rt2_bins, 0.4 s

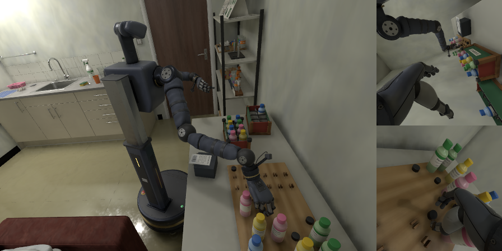R -260 -770 848, 0 0 -100, -68 -73 0, 40, tips 15 19 125, 24 74 125, 6 75 126, -10 40 66, -21 39 59. L 387 -332 1074, -4 -96 -28, 98 1 -18, 96, tips 15 12 123, 21 -106 124, 4 -106 125, -13 -107 122, -28 -104 102. Base. Camera -756 -765 1572, 73 42 -54, 42 -90 -13

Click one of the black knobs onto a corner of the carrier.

0 128 128 117 128 128 126 178 128 133 128 128 124 128 128 123 128 128 128 128 128 128 128 128 128 128 128 128 128 0 128 128 128 128 128 128 128 128 128 128 128 128 128 128 128 128 128 128
